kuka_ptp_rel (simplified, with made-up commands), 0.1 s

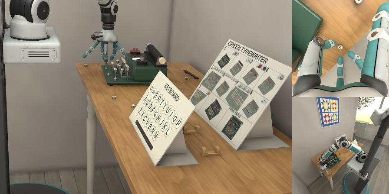R joints -49 45 93 0 43 -22, 442 436 33, 0 -1 -100, 33 94 -1, 45, tips 0 -30 147, 109 -35 132, 18 25 146, -18 25 146, -112 -37 129. Torso joints 669. Base. Camera 26 -1667 580, 27 90 -33, 96 -27 7

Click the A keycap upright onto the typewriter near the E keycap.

PTP_REL {A1 -0.01, A2 0.04, A3 0.02, A4 0.00, A5 -0.05, A6 0.01}
